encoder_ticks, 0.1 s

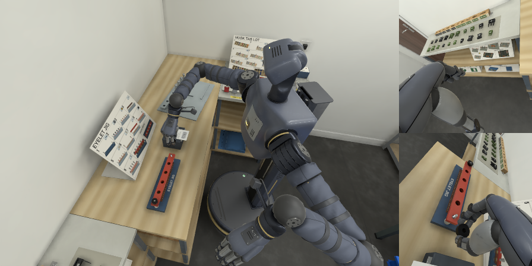R joints 70 55 -78 116 78 -54 0, 477 -126 139, 0 0 -100, 50 87 0, 19, tips 15 28 124, 24 61 126, 6 63 125, -10 43 56, -22 42 51. L joints 126 111 -90 136 -98 94 -144, 328 442 316, 0 0 -100, -97 -26 0, 96, tips 15 12 123, 21 -106 124, 4 -106 125, -13 -107 122, -28 -104 102. Torso joints 698. Base. Camera 475 560 990, -13 -64 -76, -98 17 2
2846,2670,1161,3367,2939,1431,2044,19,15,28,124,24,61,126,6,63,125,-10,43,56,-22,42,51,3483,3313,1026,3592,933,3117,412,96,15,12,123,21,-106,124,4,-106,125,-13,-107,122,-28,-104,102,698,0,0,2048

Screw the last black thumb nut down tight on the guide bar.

2869,2598,1141,3320,2935,1428,2048,4,18,49,117,22,50,122,6,55,121,-10,44,55,-21,41,52,3484,3312,1027,3592,935,3119,412,96,15,12,123,21,-106,124,4,-106,125,-13,-107,122,-28,-104,102,698,0,0,2048
